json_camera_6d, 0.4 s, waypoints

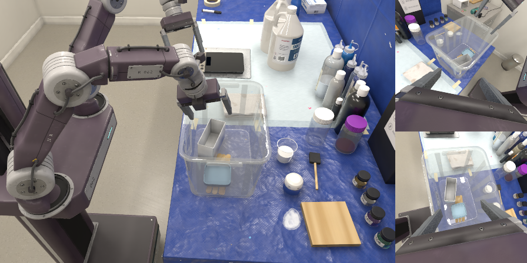R 38 -59 954, 29 39 87, 96 -12 -26, 110. L -39 -293 1168, 31 94 12, -90 33 -30, 110. Camera 1779, -2 -69 -72
{"right": {"position": [0.038, -0.059, 0.954], "rotation": [-0.005, -0.912, 0.410, 0.958, -0.123, -0.261], "gripper": 0.110}, "left": {"position": [-0.039, -0.293, 1.168], "rotation": [0.317, 0.011, -0.948, -0.895, 0.333, -0.296], "gripper": 0.110}}

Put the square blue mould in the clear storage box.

{"done": true}
